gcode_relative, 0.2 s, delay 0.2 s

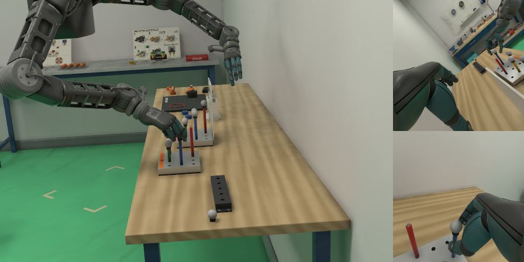R 366 -251 119, 45 26 -85, 70 -70 15, 22, tips 15 21 124, 15 73 125, 6 43 71, -10 41 63. L 582 61 243, 7 -35 -93, 7 94 -34, 96, tips 15 12 123, 21 -106 124, 4 -106 125, -13 -107 122. Camera 398 -1871 585, 2 96 -27, 100 -3 -6

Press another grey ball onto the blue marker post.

T1 G91 G1 X0.5 Y-0.5 Z3.0 A1.0 B1.0 C0.0 S21.2
